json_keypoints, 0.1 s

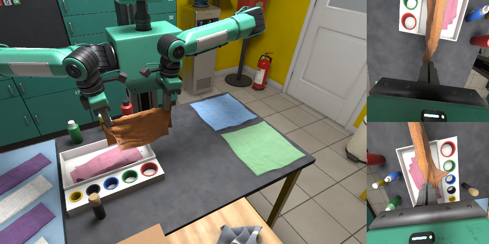R 496 -294 215, 0 14 -99, 100 -1 0, 3. L 497 -89 215, 1 -14 -99, -100 0 -1, 2. Base. Camera 1124 -344 667, -70 37 -61, 46 89 1
{"right": {"points": [496.1, -310.5, 333.3, 484.6, -293.6, 214.5, 507.1, -293.8, 214.5]}, "left": {"points": [495.9, -72.3, 333.9, 485.8, -89.4, 215.0, 508.1, -89.4, 215.2]}, "base": [0.0, 0.0, 0.000]}

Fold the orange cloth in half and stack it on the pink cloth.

{"right": {"points": [475.6, -339.1, 333.3, 465.0, -323.0, 214.4, 485.0, -323.1, 214.3]}, "left": {"points": [474.6, -101.0, 333.1, 465.4, -117.9, 214.3, 485.5, -118.0, 214.4]}}
